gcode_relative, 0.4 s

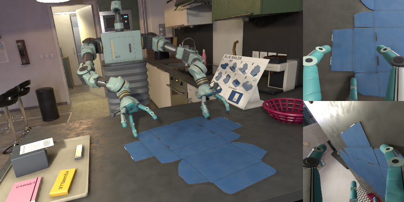R 785 -36 76, 77 19 -61, -51 76 -40, 142, tips 0 -80 147, 69 40 147, -69 40 147. L 732 352 50, 51 10 -85, 59 -77 26, 123, tips 0 70 147, 60 -35 146, -60 -35 147. Base. Camera 1639 -141 451, -94 19 -30, 22 97 -9

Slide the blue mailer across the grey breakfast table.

T1 G91 G1 X-4.5 Y-3.2 Z0.3 A-0.7 B1.7 C-0.5 S142.1
T2 G91 G1 X-5.0 Y-1.9 Z-0.5 A0.0 B1.1 C-0.5 S122.4
